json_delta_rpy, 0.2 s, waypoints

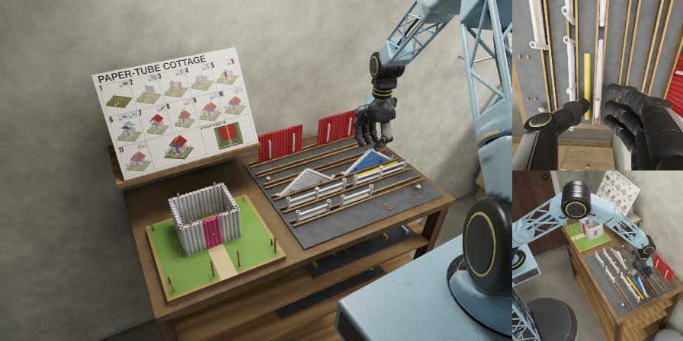R 709 -357 126, -1 0 -100, 100 -7 -1, 25, tips 0 -26 176, 30 23 178, 0 23 178, -30 23 178. Base. Camera -77 489 870, 70 -35 -62, -47 -88 -3

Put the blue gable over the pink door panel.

{"arm": {"position": {"x": 0.5, "y": 0.8, "z": 0.0}, "rotation": {"roll": -0.1, "pitch": 0.0, "yaw": 0.1}, "grip": 0.17, "thumb": {"thumb_x": 0.0, "thumb_y": -0.1, "thumb_z": -0.1}, "index": {"index_x": 0.0, "index_y": 0.8, "index_z": 0.1}, "middle": {"middle_x": 0.0, "middle_y": -0.5, "middle_z": -0.3}, "ring": {"ring_x": 0.0, "ring_y": 0.4, "ring_z": 0.1}}, "base": {"forward": 0.2, "left": 0.0, "turn_left": 0.0}}
